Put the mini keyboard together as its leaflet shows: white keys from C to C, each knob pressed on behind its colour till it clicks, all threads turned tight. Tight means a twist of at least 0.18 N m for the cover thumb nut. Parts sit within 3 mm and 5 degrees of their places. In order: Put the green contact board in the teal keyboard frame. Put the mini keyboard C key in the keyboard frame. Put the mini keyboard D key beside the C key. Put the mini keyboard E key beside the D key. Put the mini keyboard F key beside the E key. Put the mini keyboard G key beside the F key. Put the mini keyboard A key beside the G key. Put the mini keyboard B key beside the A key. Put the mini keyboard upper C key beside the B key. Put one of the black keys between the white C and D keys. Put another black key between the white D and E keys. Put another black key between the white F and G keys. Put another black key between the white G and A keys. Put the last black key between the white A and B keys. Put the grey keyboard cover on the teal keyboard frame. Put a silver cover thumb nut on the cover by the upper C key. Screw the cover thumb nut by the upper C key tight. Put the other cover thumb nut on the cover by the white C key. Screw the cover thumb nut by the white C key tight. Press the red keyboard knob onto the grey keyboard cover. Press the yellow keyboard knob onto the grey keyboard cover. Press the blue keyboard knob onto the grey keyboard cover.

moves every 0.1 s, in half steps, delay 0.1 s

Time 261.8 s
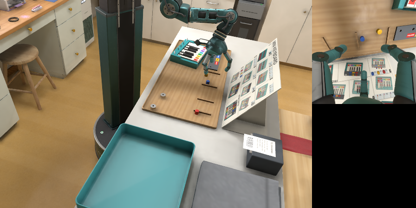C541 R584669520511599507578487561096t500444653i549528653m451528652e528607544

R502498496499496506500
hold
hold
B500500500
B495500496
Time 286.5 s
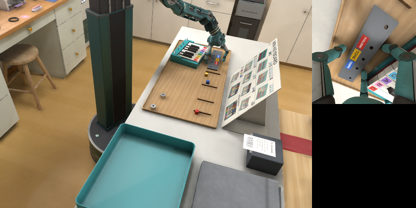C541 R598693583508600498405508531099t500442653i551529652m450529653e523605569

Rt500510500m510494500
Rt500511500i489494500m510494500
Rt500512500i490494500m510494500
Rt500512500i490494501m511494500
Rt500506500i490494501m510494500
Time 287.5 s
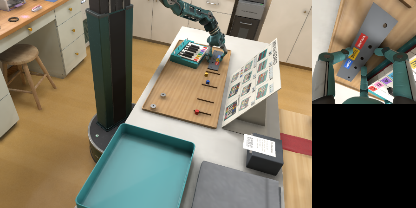C541 R597693583508600498405508531059t500459653i531518651m469518651e522605569

hold
Rt500521494i488493496
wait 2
R500498497
R500494497
R502486499
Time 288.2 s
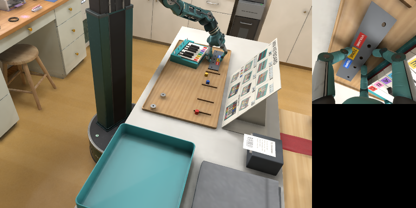C541 R597693583508600498405508531055t500457653i528516650m472516651e522605568

R500480500
R499474498
R498474501
R500484500
R500494500
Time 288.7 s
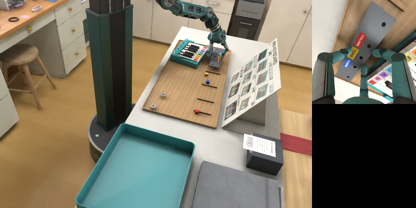C541 R597687583508600498405508531055t500457653i528516650m472516651e519607567

hold
R500500500
R500498500
R500484500
R497468500
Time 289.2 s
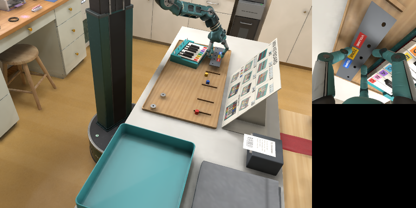C541 R597686583508600498405508531055t500457653i528516650m472516651e518607567

R490452503500502500500
R478444508
R450458515500504500500
R427478521501506502500
R416492524500508503500
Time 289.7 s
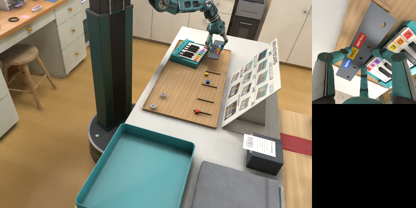C541 R589675585508600498406508534055t500457653i528516650m473516651e507611564

R415498522500508503500
R415502522501506502500
R415502525501506502500
R415502525500508503500
R416500524500508503500
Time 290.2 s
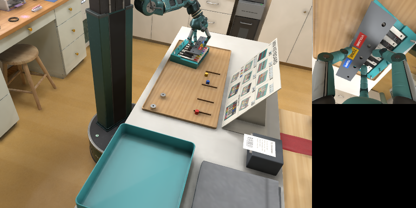C541 R566674592507600498409507540055t500457653i528516650m473516651e492614559

R425502522501506502500
R435502519501506502500
R453504512
R471506508500502503500
R485504504
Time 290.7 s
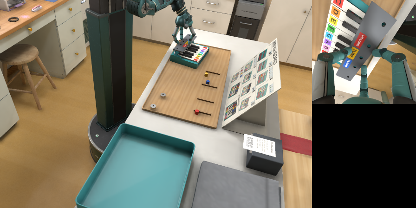C541 R549674596507600498411507545055t500457653i528516650m473516651e487614555

hold
R500500500
hold
R500500500
R500506500503500497500
R500512500503498495500
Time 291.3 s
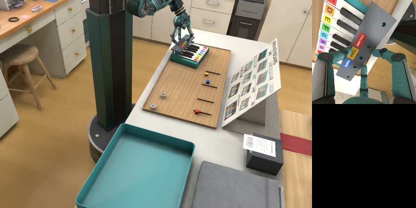C541 R547675597506600498411506545055t500457653i528516650m473516651e487614555

R500514497
R500514500
R500520500
R500526500
R500518500
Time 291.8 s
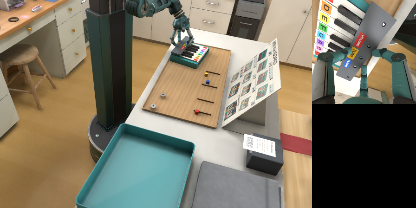C541 R547680597508600499411507544055t500457653i528516650m473516651e486614554

hold
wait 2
Rt500516496i495497499m506497498
Rt500506498i504503501m495503500
Rt500498499i511506502m488507502
Rt500497499i513507502m486508502
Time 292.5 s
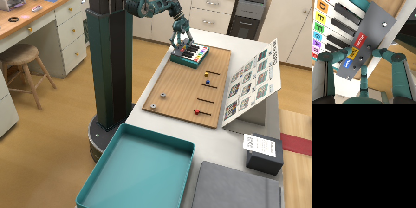C541 R548682597508600499411507544060t500457652i531518651m469518651e487614555

Rt500496500i512507502
Ri505503500m496502500
Ri501500500
hold
Ri499499500
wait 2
R500490500t500506500i495497500m505497500
R499478496t500511500i491495500m510494500
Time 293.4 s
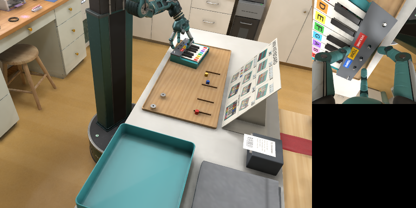C541 R547682597508600499411507544077t500454652i541523652m460523652e486614554

R495472481500506500500t500512500i490494500m510494500
R490474459500514500500t500512500i490494500m510494500
R484486426500524503500t500510500i490494500m510494500
R479496398500532503500t500504499i495497499m505497499
R490498382501538502500t500501500i499499500m501499500
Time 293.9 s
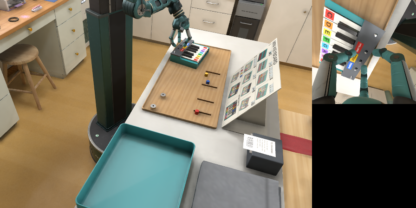C541 R545676584506600498417506556042t500471652i526515653m474515653e479613547

R503500377501540502500t500501500i499499500m501499500
R512500377500540503500t500507498i492495497m509495497
R514500378498538501500t500501500i499499500m501499500
R510502376498534501500t500502499i497498499m503498499
R500502376498532501500t500506498i492496497m507496497
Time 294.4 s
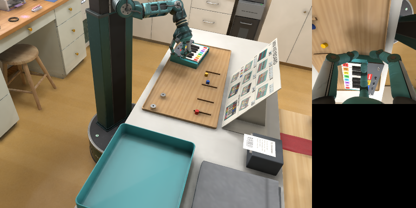C541 R546676551503600499443503582033t500475651i522513651m479512651e470612552

R485500376498532501500t500500501i499500500m501500500
R469500379498532501500t500503500i496498499m505497499
R453500384498532501500t500496502i505503503m494503503
R440500391498534501500t500497501
R428500399498538501500
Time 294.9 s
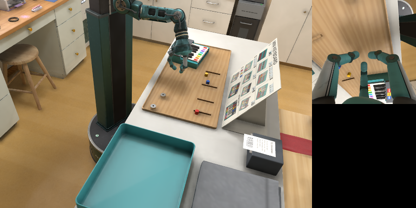C541 R538676518501600500471501596029t500476652i520511651m481511651e472612562

R426500403500540503500
R443506404500538503500
R463514409500532503500
R481526435498520501500
R495534468498510501500
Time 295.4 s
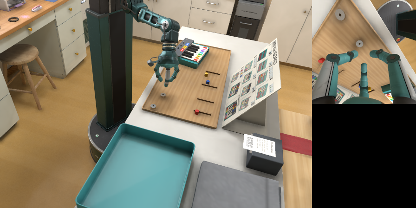C541 R523678495501600501502499600035t500474652i522513653m477513653e480613562

R500524490
hold
hold
hold
R500518503498500501500
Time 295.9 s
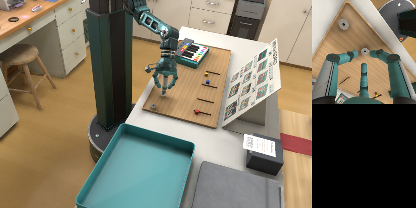C541 R522682491500600501506499600035t500474652i522513653m477513653e483614559

R498536504
R500542503
R501538502
R500528500
R500518500
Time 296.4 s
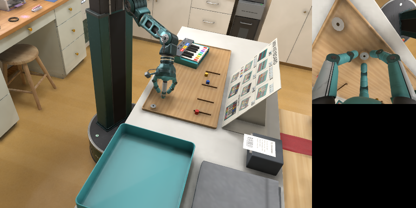C541 R522691492499600500506500600035t500474652i522513653m477513653e484614558

hold
R500502500
hold
hold
Rt500503500i497499500m503498500
Rt500508500i493496500m508496500
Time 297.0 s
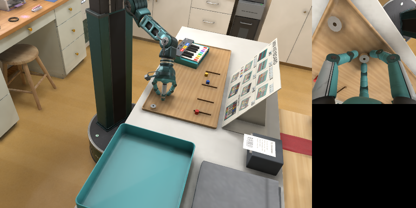C541 R522693492500600500506500600035t500474652i522513653m477513653e484614558

Rt500502499i497498499m503498499
Rt500507497i490494496m509495496
Rt500504500i499500500m504498500
Rt500498501m499500501
Rt500503499i493496497m507496497
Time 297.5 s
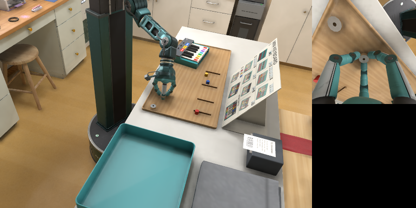C541 R522693492500600500506500600024t500480652i518510653m483510653e484614558

Rt500510495i484491491m515491491
Rt500515492i481489488m519489488
Rt500514493i482490490m517490490
Ri483490490
hold
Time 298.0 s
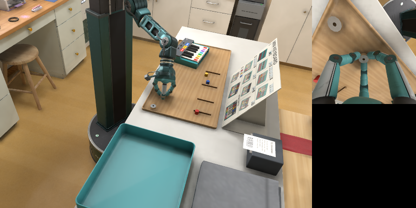C541 R522693492500600500506500600020t500481651i516509651m485509651e484614558

hold
R500472500
R501442504
R506424523500490500500
R518422547500478500500
R539450577500460500500
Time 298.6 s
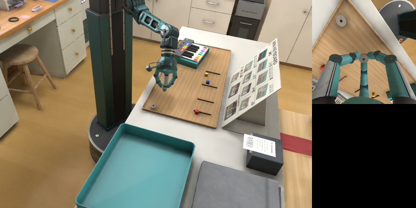C541 R523680495500600500501500600020t500481651i516509651m485509651e481614561

R560482596500446500500
R575498602501442502500
R582502601503442500500
R576502603502446499500
R562502612502450499500
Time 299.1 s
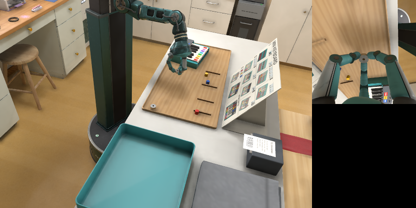C541 R543676524499600498449501586020t500481651i516509651m485509651e471612559

R543502623504452499500
R526502628504452499500
R510502631503452500500
R500502631503448500500
R498502631503444500500
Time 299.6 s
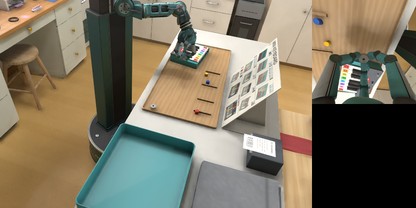C541 R549676558500600498416501554020t500481651i516509651m485509651e471612550

R499502629503442500500
R509502629504440502500
R523502628504440502500
R533502627503440500500
R539502625503442500500
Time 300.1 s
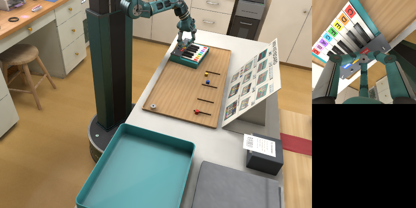C541 R552676590500600498400500507020t500481651i516509651m485509651e480614550

R536502615503448500500
R532500603503454500500
R524500581503462500500
R518500557503474500500
R508500529503486500500
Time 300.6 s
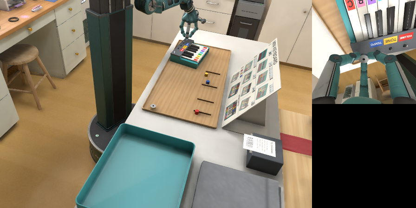C541 R560676616499600499407499464020t500481651i516509651m485509651e496613564

hold
hold
hold
R500502497
R499506496502502499500
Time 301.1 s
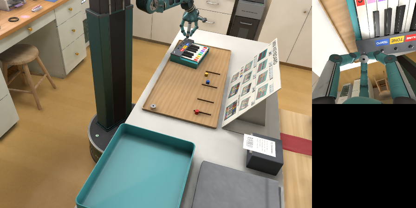C541 R560676619500600500408500461020t500481651i516509651m485509651e498613565

R497510497
R499512498
R500512500
R500510500
R500506500
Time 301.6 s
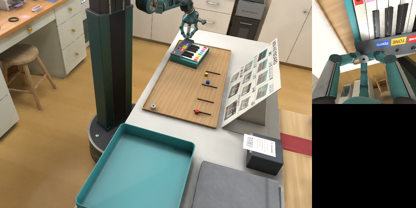C541 R560679618500600500408500461020t500481651i516509651m485509651e497613565

hold
hold
Rt500516492i480487487m519488488
R499500498500506500500t500519490i476485484m523485485
R499500498498538501500t500520489i475485483m524485484
R499500498498574501500i476485483m524485484
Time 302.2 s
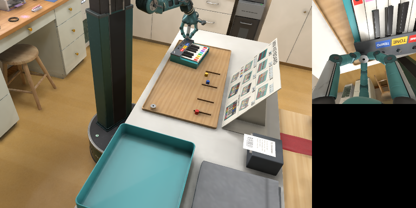C541 R560680618500600500406500467019t500481651i515509651m485509651e497613565

R499502498500596500500i476485483m524485484
R499500498500606500500i476485483m524485483
R499500498500610500500i476485483m524485483
R500500500498610501500i476485483m524485483
R500500500498608501500i476485483m524485483
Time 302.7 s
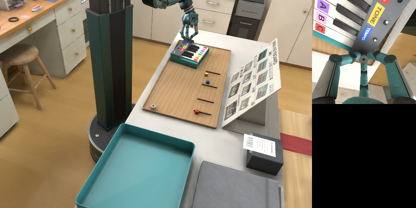C541 R560680618501600501418500557019t500481651i515509651m485509651e504610576

R499500498498608501500i476485483m524485483
R499500498498608501500i476485484m524485484
R500500497500608503500i476485484m524485484
R500500497501608502500i476485483m524484483
R499500498500608500500i476485483m524484483
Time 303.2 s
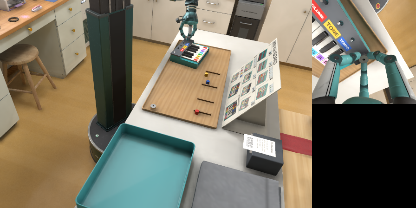C541 R560680618500600500507500600019t500482651i515509651m485509651e518600589

R499500498498608501500i476485483m524484483
R500500497501608502500i476485483m524484483
R500500497501610502500i476485483m524484483
R499500498500610500500i476485483m524484484
R499500498502608499500i475485483m524484484
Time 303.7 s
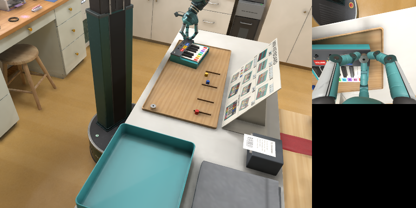C541 R560680618500600499589500545019t500482651i515509651m485509651e529594590

R500500497502608499500i475485483m524484483
R500500497502610499500i476485483m524484483
R499500498502610499500i475485483m524485484
R499500498502608499500i475485483m524485484
R499500498503608497500i475485483m524484483
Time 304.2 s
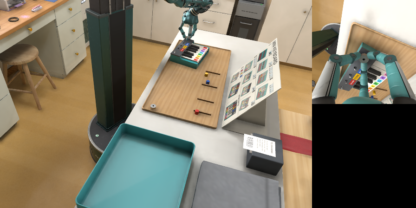C541 R560680618499600499579500438019t500482651i515509651m485509651e520605575

R499500498502610496500i475485483m524484484
R499500498500610497500i475485483m524484484
R499500498500610497500i475485483m523485484
R499500498502610496500i475485483m523485484
R499498498502602496500i475485483m523485484
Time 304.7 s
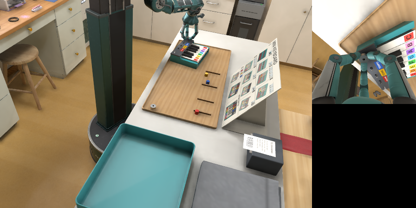C541 R560680618498600499497499400019t500482651i515509651m485509651e507611567

R499498498500594497500i475485483m523485484
R499498498500578497500i475485483m523485484
R499498498501544494500i476485483m523485483
Ri476485483m523485483
Ri476485483m523485484
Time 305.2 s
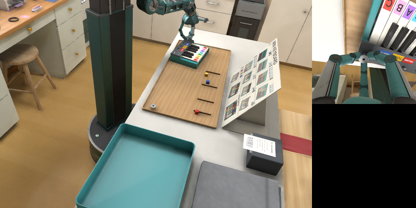C541 R560680618499600500436499423019t500481651i515509651m485509651e498613564

Ri475485483m523485484
Rt500513494i483490490m516489491
Rt500503499i496497498m504497498
Rt500499500i501500500m499500500
Rt500499500m499501500
Rt500499500i501501500m499501500
Rt500498500i502501500m498501500
Rt500495500i506503500m495503500
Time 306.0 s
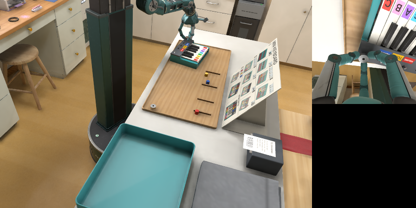C541 R560680618500600500437500423025t500478652i517510652m483510652e498613564

Rt500493500m494503500
Rt500496501i505503501m495503501
hold
R501500502500490500500
R500500500500456500500
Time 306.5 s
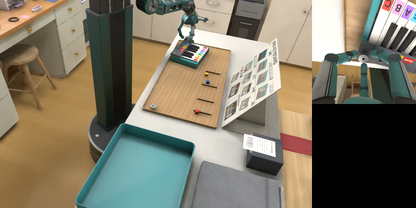C541 R560680618500600500438500422038t500472652i524514652m477513652e498613564

R502500499500426500500
R503500500500410500500
R503500500500400500500
R503500500500396500500
R501498502500396500500
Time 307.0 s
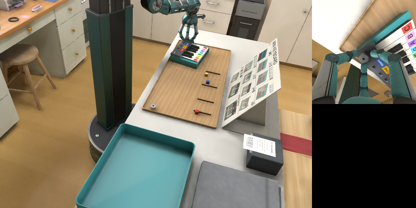C541 R560680618501600500510499400038t500472652i524514652m477513652e508611567

R501498502498396501500
R502500499498396501500
R502500499498396501500
R500500500498396501500
R501498502498396501500
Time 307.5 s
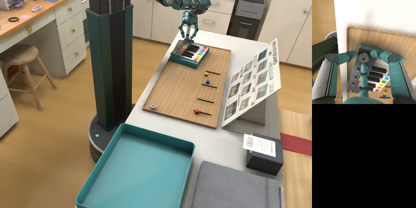C541 R560680618501600500589499454038t500472652i524514652m477513652e523603577

R501498502498396501500
R500500500497398500500
R498500501499398498500
R498498501500396500500
R500498500500396500500
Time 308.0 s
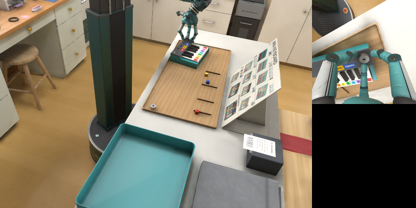C541 R560680618501600501588499548038t500472652i524514652m477513652e528595589

R500500500499396498500
R498500501499396498500
R498500501499396498500
R498500501499396498500
R497500500499396498500
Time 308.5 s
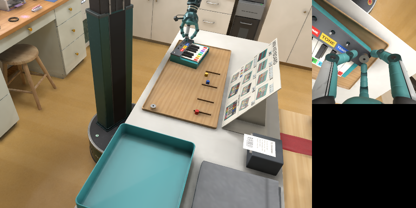C541 R561680618500600501507499600038t500472652i524514652m477513652e518600589

R499500498499398498500
R499502498499398498500
R499502498500396500500
R499500498500396500500
R499500498502396499500
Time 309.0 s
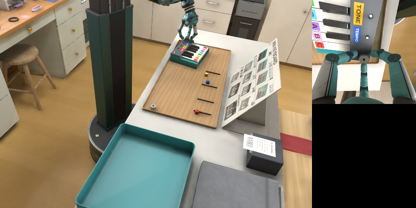C541 R560680618500600500427500569038t500472652i524514652m477513652e507608580

R499500498502398499500
R499500498502398499500
R500500500502402499500
R500500500502410499500
R501500502502430499500
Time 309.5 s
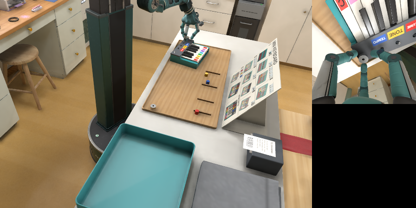C541 R560680618500600500402500478038t500472652i524514652m477513652e498612567

R503500500502466499500
R502500499500492500500
hold
hold
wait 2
R497502497
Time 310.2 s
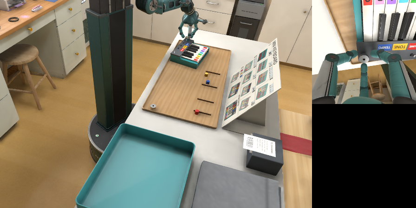C541 R560680618501600500414501449038t500472652i524514652m477513652e497613564

hold
hold
hold
Rt500505500i496498500m504497500
Rt500511500i491495500m509495500
Rt500505499i496498499m504498499
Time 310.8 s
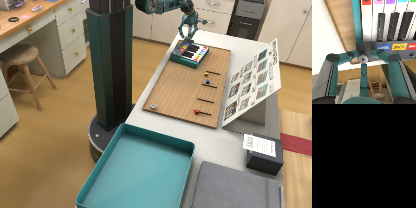C541 R560680618500600500414500449030t500478653i521512653m480511653e497613564

Rt500509497i488493495m512493495
Rt500515492i481489489m520489488
Rt500514493i484491491m517490490
R500498500500516500500m517490491
R497498500498550501500t500514493i484491491m518489490
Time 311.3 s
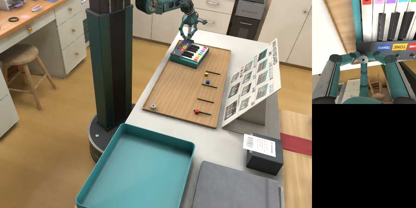C541 R560680618500600500412500453020t500481651i514508650m484509651e497613565

R497498500500578500500
R500498500500594500500t500516492i483490490m519489488
R500498500500604500500t500518491i481489488m521487486
R500498500500610500500t500520490i478487486m524486484
R500498500500610500500t500521489i477486485m525485483
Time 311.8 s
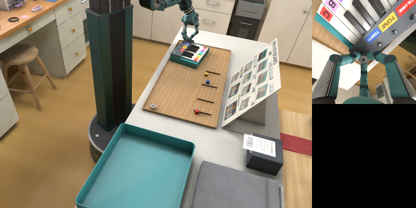C541 R560680618500600501408500540019t500481651i514508650m484509651e503610574

R500498500500610500500m525485483
R502498499498610501500i477486484m525485482
R502498499498608501500
R500498497500608500500
R500498497501610502500
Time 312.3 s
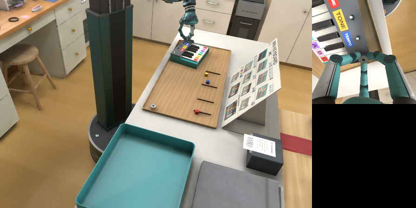C541 R560680618501600500487500599019t500482651i514508650m484509651e516602588

R500498497501610502500
R500498497501610502500
R500498497501610502500
R499498496501610502500m525484483
R499498496501610502500
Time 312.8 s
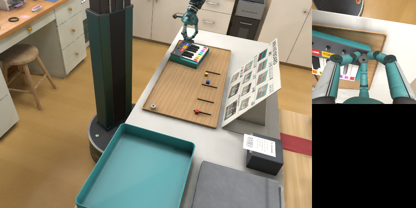C541 R560680619501600500572499569019t500482651i514508650m484509651e526595591

R499498496501610502500
R499498496503610500500
R499498496504610499500t500520489i477486483m524484483
R500498497504610499500i477486483m524484483
R500498497503610500500i477486483m524484483
